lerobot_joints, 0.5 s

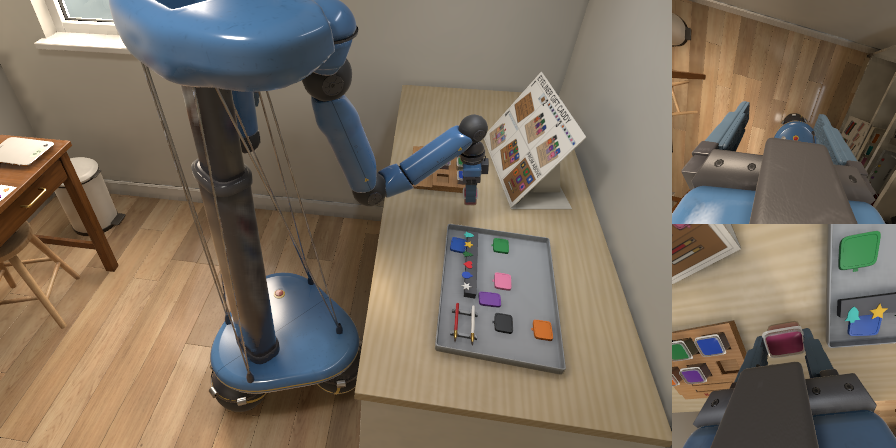R joints 25 12 111 0 -114 26, 470 -402 935, 13 -7 -99, -78 -63 -6, 51. L joints 60 -6 137 0 -114 -16, 245 497 962, 14 25 -96, 70 -71 -8, 94. Torso joints 697. Base. Camera -569 -1019 1840, 48 57 -67, 76 -65 -1
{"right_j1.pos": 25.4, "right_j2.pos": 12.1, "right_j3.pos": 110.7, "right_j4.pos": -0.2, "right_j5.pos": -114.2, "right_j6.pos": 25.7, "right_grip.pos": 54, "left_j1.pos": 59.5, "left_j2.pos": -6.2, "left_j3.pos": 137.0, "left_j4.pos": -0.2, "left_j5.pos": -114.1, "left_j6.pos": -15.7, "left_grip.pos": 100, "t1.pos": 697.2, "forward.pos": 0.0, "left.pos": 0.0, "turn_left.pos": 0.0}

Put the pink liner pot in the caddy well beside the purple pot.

{"right_j1.pos": 8.2, "right_j2.pos": 15.4, "right_j3.pos": 106.0, "right_j4.pos": 0.1, "right_j5.pos": -114.2, "right_j6.pos": 42.1, "right_grip.pos": 47, "left_j1.pos": 59.6, "left_j2.pos": -6.2, "left_j3.pos": 137.0, "left_j4.pos": -0.1, "left_j5.pos": -114.2, "left_j6.pos": -15.7, "left_grip.pos": 100, "t1.pos": 697.2, "forward.pos": -0.1, "left.pos": -0.1, "turn_left.pos": 0.0}
